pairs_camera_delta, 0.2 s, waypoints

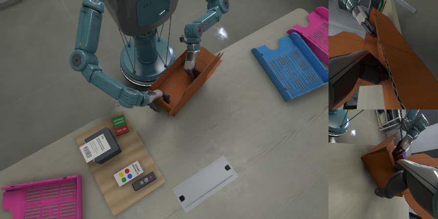R -13 -13 1026, 37 59 72, 66 -71 24, 37, tips 15 24 124, 21 79 125, 4 74 126. L 158 -180 1100, 40 54 74, 43 -82 37, 0, tips 13 -39 124, 19 -49 124, 3 -52 125. Base. Camera 1744, 0 -33 -94

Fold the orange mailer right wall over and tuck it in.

R: position x=+5 y=-4 z=+1 rotation rx=-3.0 ry=-1.8 rz=+0.0 grip=-37 thumb thumb_x=+3 thumb_y=+29 thumb_z=-10 index index_x=-1 index_y=-21 index_z=-4 middle middle_x=+0 middle_y=-12 middle_z=-3 | L: position x=+1 y=+5 z=+14 rotation rx=+1.0 ry=-0.1 rz=+0.0 thumb thumb_x=+6 thumb_y=-30 thumb_z=-14 index index_x=+1 index_y=+16 index_z=-8 middle middle_x=+1 middle_y=+11 middle_z=-6 | base forward=+0 left=+0 turn_left=+0.0
